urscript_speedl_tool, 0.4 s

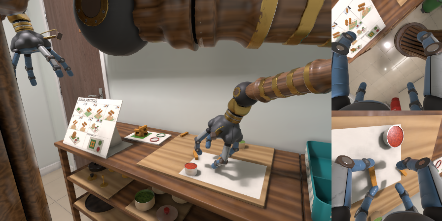R 163 351 667, -34 89 30, 0 -32 95, 84, tips 0 -56 178, 47 0 176, 0 48 176, -54 5 177. L -493 7 738, 18 98 5, 85 -13 -51, 195, tips 0 110 179, 110 0 179, 0 -110 179, -110 0 179. Camera 411, -1 23 97, 100 6 0

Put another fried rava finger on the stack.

speedl(in_tool([0.112, 0.133, -0.020, 0.02, 0.02, -0.05]), a=5) # right
rq_move(144) # right
set_thumb([0.000, -0.011, 0.003]) # right
set_index([0.018, 0.000, 0.006]) # right
set_middle([0.000, 0.017, 0.006]) # right
set_ring([-0.018, -0.007, 0.006]) # right
speedl(in_tool([0.000, 0.000, 0.000, 0.00, 0.00, 0.00]), a=5) # left
rq_move(0) # left
set_thumb([0.000, 0.000, 0.000]) # left
set_index([0.000, 0.000, 0.000]) # left
set_middle([0.000, 0.000, 0.000]) # left
set_ring([0.000, 0.000, 0.000]) # left
